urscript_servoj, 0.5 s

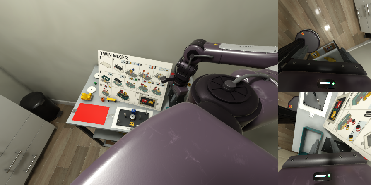R joints 82 120 -103 129 -69 -2 37, 217 -427 131, 3 13 -99, 86 -51 -4, 36. L joints 108 78 -112 132 -84 0 53, 338 300 193, 0 0 -100, 100 0 0, 110. Torso joints 838. Base. Head -46 56. Camera 102 -52 687, 39 -41 -83, -72 -69 0
servoj([1.4317, 2.0991, -1.7948, 2.2592, -1.2068, -0.0372, 0.6539]) # right
rq_move(171) # right
servoj([1.8860, 1.3566, -1.9582, 2.2962, -1.4711, -0.0065, 0.9257]) # left
rq_move(0) # left
set_torso([0.838])
set_base([0.000, 0.000, 0.0000])
set_head([-0.8071, 0.9689])

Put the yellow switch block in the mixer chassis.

servoj([1.4532, 2.1274, -1.8184, 2.1032, -1.1334, -0.0341, 0.8378]) # right
servoj([1.8869, 1.3555, -1.9573, 2.2954, -1.4721, -0.0051, 0.9259]) # left
set_base([0.000, 0.000, 0.0002])
set_head([-0.8042, 0.9686])
